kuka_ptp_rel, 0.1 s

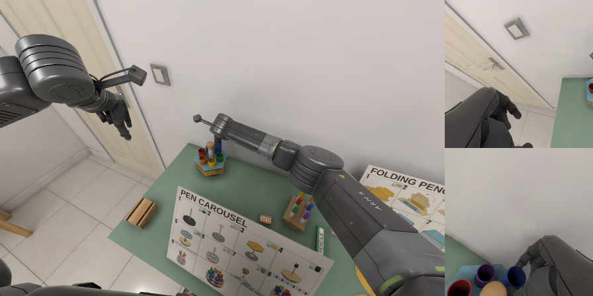R joints 71 -2 -82 54 36 -65 83, 622 76 155, 5 21 -98, 97 -25 0, 17, tips 16 24 124, 16 68 126, 7 45 63, -10 42 56, -22 41 51. L joints 104 68 -80 128 71 -100 80, 398 303 400, 0 0 -100, -90 -43 0, 26, tips 15 -19 124, 15 -75 126, 7 -43 74, -10 -40 66, -22 -39 59. Torso joints 396. Base. Head 5 46. Camera 73 10 689, 69 6 -72, 9 -100 0

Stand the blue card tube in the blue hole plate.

R: PTP_REL {A1 0.14, A2 0.02, A3 -0.65, A4 -0.14, A5 0.37, A6 0.39, A7 0.30}
R: GRIP(1.9)
L: PTP_REL {A1 0.04, A2 -0.03, A3 0.02, A4 -0.01, A5 0.04, A6 -0.05, A7 0.00}
L: GRIP(25.8)
